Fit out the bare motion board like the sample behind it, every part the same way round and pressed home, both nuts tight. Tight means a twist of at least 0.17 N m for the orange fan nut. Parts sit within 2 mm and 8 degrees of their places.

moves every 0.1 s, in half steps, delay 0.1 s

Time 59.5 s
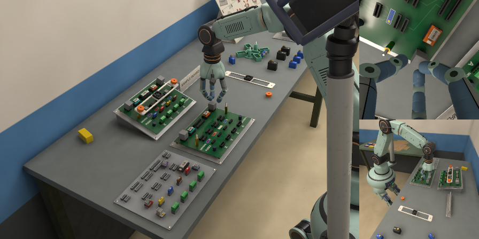C536 R521686548500600500415500553011t500475650i507504646m493504646e581594493

hold
Rt500504499
hold
hold
R500512500
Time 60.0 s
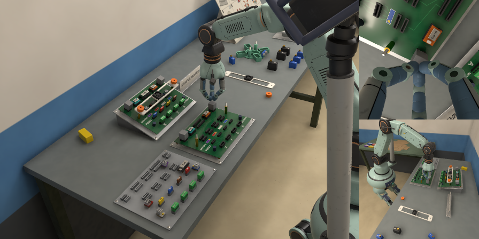C536 R521686548500600500415500553000t500492647i507504646m493504646e581594493

R500522500
R498522501
R498516501
R500516500
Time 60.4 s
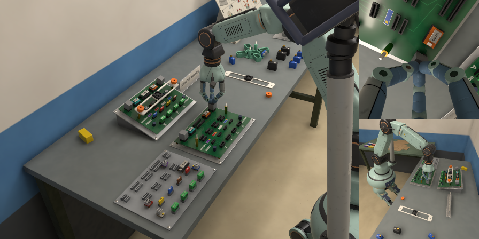C536 R521689548500600500415500553000t500492647i507504646m493504646e581594494

R500520500t500503498
R500528500t500504498m502498499
R500534500t500505497i497497498m503496498
Rt500506498i496495498m505495498
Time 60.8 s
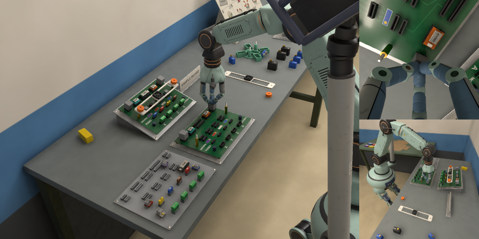C536 R521690548500600500415499553000t500492646i507505646m493505646e580594494

R498532501t500507497i494494497m506494497
R498518501t500508498i493493497m507493497
R498502501t500509498i492492497m508492497
R498488501
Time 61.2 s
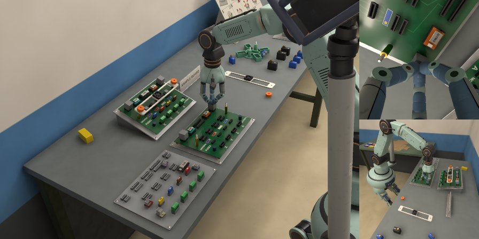C536 R521690548500600500415500553000t500493646i506504646m494504646e580594494

R500476500t500501499i499500499m501500499
R502472499i499500498m501500498
R500478500
hold
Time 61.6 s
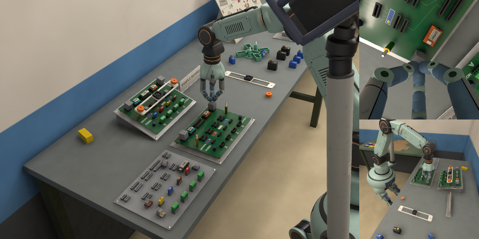C536 R521686548500600500415500553000t500492647i507504647m493504647e581594493

hold
R500498500
hold
R500500500
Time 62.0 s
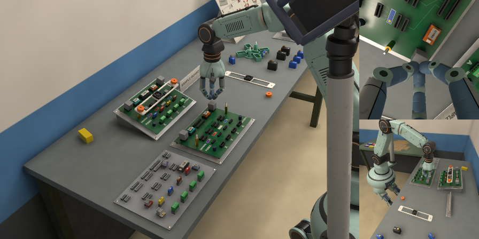C536 R521684548500600500415500553000t500492647i507504646m493504646e582593493

hold
R496496493500492500500
R489488478501482502500
R476486452503468503500
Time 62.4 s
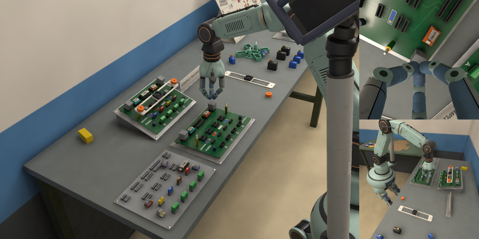C536 R520684547500600500413500549000t500492647i507504646m493504646e582593492

R461490426504448505500
R450496406504434505500
R443500394507428505500
R442500390507428505500
